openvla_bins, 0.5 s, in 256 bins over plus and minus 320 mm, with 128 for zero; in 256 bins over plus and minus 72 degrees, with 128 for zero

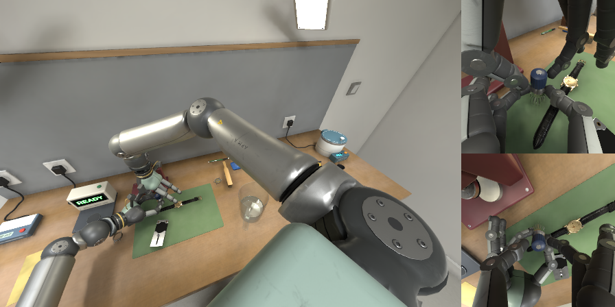R -328 186 686, -1 75 67, 99 9 -8, 30, tips 0 -25 145, 23 97 134, 0 23 146, -23 97 134. L -332 216 704, 50 -21 84, 82 42 -38, 20, tips 0 19 145, 23 -78 145, 0 -18 146, -23 -78 145. Base. Head -39 41. Camera 666, 0 -75 -66

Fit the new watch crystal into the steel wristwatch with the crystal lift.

128 128 128 128 111 113 10 128 131 127 128 127 129 128 123 126 128 127 128 128 128 128 128 128 128 10 128 128 128 128 128 128 128 128 128 128 128 128 128 128 128 128 128
